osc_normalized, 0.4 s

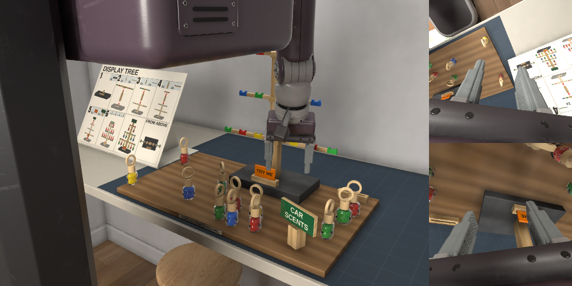R 404 -62 119, 22 12 -97, -45 89 1, 72. L 274 385 341, 0 0 -100, 56 83 0, 46. Base. Camera -295 -415 432, 74 59 -32, 62 -78 -1

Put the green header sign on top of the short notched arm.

[-0.486, -0.408, 0.044, 0.176, -0.208, 0.701, -0.53, 0.000, 0.000, 0.000, 0.000, 0.000, 0.000, 0.02, 0.000, 0.000, 0.000]
